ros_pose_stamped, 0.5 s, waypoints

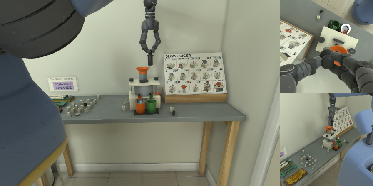R 845 -283 373, 0 1 -100, -58 82 1, 15, tips 0 -20 177, 15 18 178, -15 18 178. Base. Camera -116 -451 426, 91 24 -33, 24 -97 -4
pose: {position: {x: 0.8448, y: -0.2830, z: 0.3725}, orientation: {x: -0.302, y: 0.953, z: 0.004, w: 0.001}}
gripper: {position: 0.0150}
thumb: {thumb_x: 0.0000, thumb_y: -0.0198, thumb_z: 0.1767}
index: {index_x: 0.0152, index_y: 0.0178, index_z: 0.1782}
middle: {middle_x: -0.0152, middle_y: 0.0176, middle_z: 0.1782}
base: {forward: 0.0000, left: 0.0000, turn_left: 0.000}

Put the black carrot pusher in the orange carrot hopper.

pose: {position: {x: 0.8439, y: -0.2338, z: 0.3455}, orientation: {x: -0.303, y: 0.953, z: 0.010, w: 0.000}}
gripper: {position: 0.0005}
thumb: {thumb_x: 0.0000, thumb_y: -0.0050, thumb_z: 0.1709}
index: {index_x: 0.0152, index_y: 0.0075, index_z: 0.1743}
middle: {middle_x: -0.0152, middle_y: 0.0041, middle_z: 0.1727}
